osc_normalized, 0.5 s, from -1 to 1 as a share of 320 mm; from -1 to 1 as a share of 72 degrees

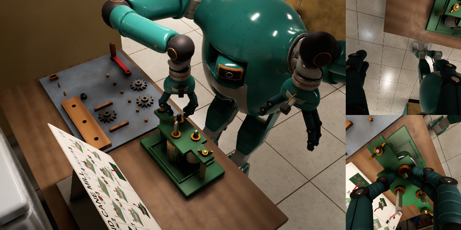R 405 29 190, 0 0 -100, -79 62 0, 29, tips 0 -23 145, 12 24 146, -12 22 146. L 324 332 305, 0 0 -100, 0 -100 0, 126, tips 0 75 145, 12 -74 147, -12 -74 147. Base. Camera 926 521 928, -49 -48 -73, -72 70 2

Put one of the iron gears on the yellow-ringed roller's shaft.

[-0.054, -0.323, 0.098, 0.001, -0.004, -0.249, -0.10, 0.000, -0.045, 0.000, 0.000, 0.040, 0.000, 0.000, 0.044, 0.000, 0.000, 0.000, 0.000, 0.000, 0.000, 0.000, -1.00, 0.000, 0.000, 0.000, 0.000, 0.000, 0.000, 0.000, 0.000, 0.000, 0.000, 0.000, 0.000]
